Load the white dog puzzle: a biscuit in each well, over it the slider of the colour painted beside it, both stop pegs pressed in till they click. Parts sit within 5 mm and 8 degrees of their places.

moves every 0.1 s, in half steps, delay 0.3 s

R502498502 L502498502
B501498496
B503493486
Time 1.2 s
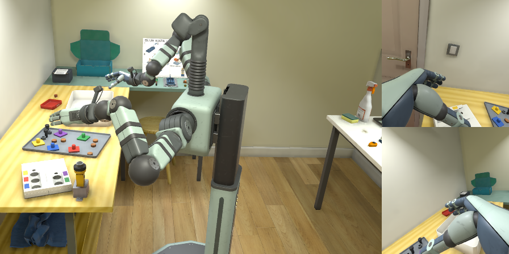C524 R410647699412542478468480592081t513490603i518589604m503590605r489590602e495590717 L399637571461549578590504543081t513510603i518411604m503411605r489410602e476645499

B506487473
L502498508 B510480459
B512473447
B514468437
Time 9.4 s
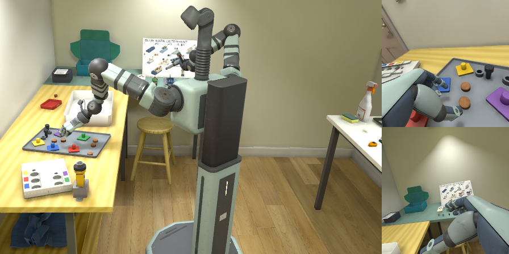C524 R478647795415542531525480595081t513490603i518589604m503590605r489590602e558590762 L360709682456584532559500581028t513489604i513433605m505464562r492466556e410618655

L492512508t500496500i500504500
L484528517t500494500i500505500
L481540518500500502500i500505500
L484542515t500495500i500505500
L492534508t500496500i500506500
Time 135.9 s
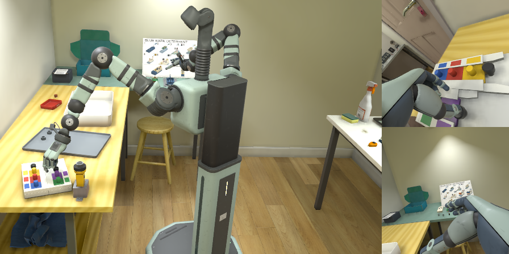C524 R478647795415542531525480595081t513490603i518589604m503590605r489590602e558590762 L369708600487599509536496593021t512486605i513439605m506464562r491466555e417602642

L504502501t500504500i500496500
L503504503t500508500i500492500
L505504503t500509500i500492500
Lt500510500i500494500
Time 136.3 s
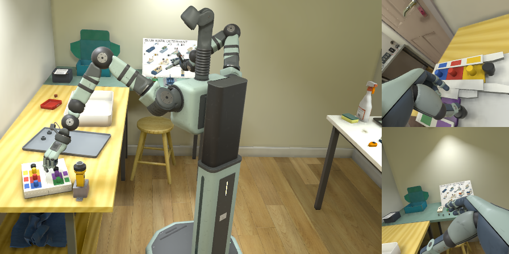C524 R478647795415542531525480595081t513490603i518589604m503590605r489590602e558590762 L369708600486599509536496593020t513483604i513438605m506464562r491466555e417602642

L504504501t500509500
Lt499507500
Lt500502500
hold
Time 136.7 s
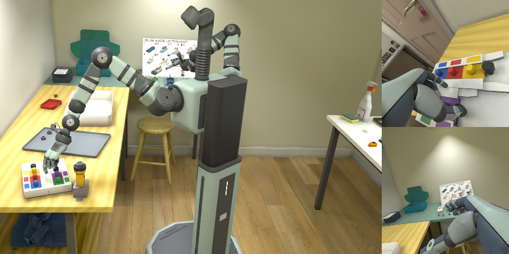C524 R478647795415542531525480595081t513490603i518589604m503590605r489590602e558590762 L369708600486599509536496593030t513490604i513430605m506464562r491466555e417602643

L502496500t500499500
L502490500t499499500
L502480500t499498500
L504470501t500498500
L508448502
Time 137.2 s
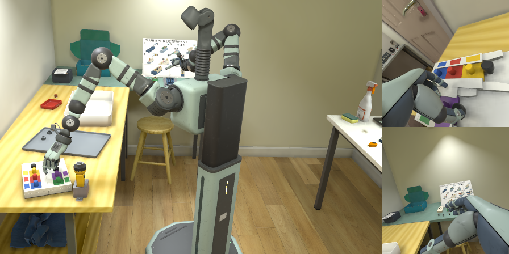C524 R478647795415542531525480595081t513490603i518589604m503590605r489590602e558590762 L369708600486599509536496593035t513494604i513429605m506464562r491466555e417602643

L514426503
L530418512
L547420518
L557436520
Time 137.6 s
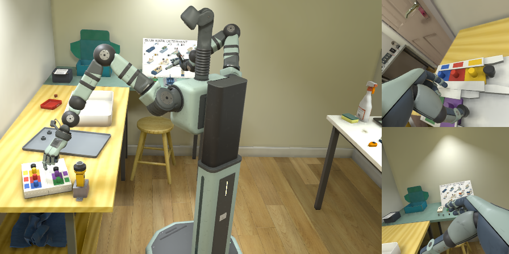C524 R478647795415542531525480595081t513490603i518589604m503590605r489590602e558590762 L370702600486599509536496593033t512492604i513429605m506464562r491466555e420598643

L557452520e558462531
L547468518e543478542
L534478512e530488536
L521486507
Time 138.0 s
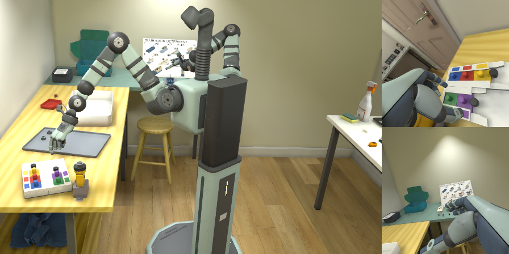C524 R478647795415542531525480595081t513490603i518589604m503590605r489590602e558590762 L378686603486599509536497593033t513492604i513429605m506464562r491466555e434586647

L510494502
hold
hold
hold
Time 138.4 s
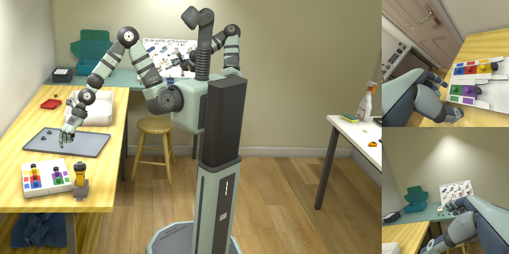C524 R478647795415542531525480595081t513490603i518589604m503590605r489590602e558590762 L386681607486599509536497593033t513492604i513429605m506464562r491466555e441582654

hold
L502500499
hold
hold
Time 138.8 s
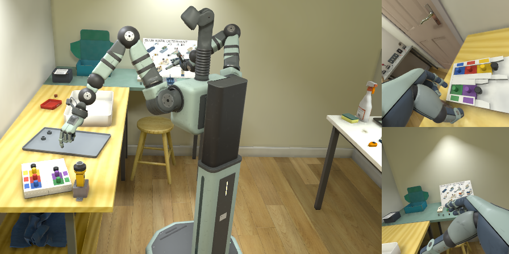C524 R478647795415542531525480595081t513490603i518589604m503590605r489590602e558590762 L386681607486599509536497593033t513492604i513429605m506464562r491466555e441582654

hold
hold
hold
hold
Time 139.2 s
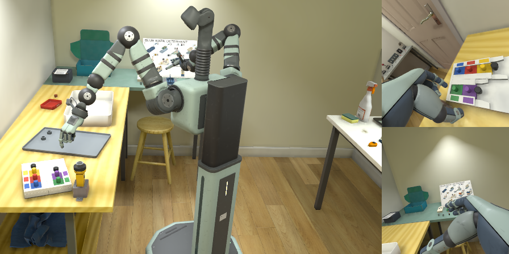C524 R478647795415542531525480595081t513490603i518589604m503590605r489590602e558590762 L386681606486599509536497593033t513492604i513429605m506464562r491466555e441582654

hold
hold
hold
hold
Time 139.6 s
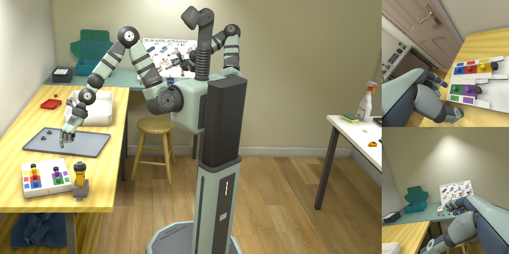C524 R478647795415542531525480595081t513490603i518589604m503590605r489590602e558590762 L386681606486599509536497593033t513492604i513429605m506464562r491466555e441582654

done
